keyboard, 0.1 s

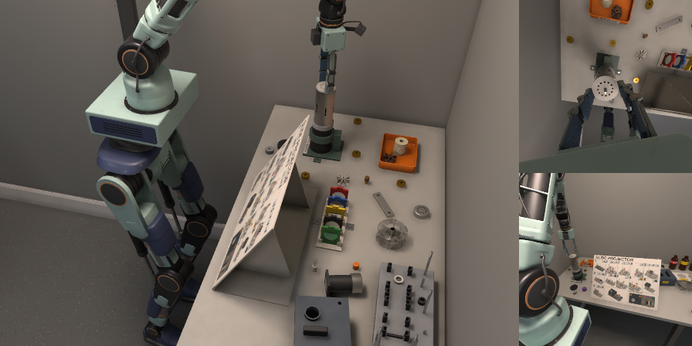R 192 856 1366, 1 100 1, 18 0 -98, 55. Base. Camera 1109, 0 66 75, 100 0 0

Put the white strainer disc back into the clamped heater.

> f1 x9
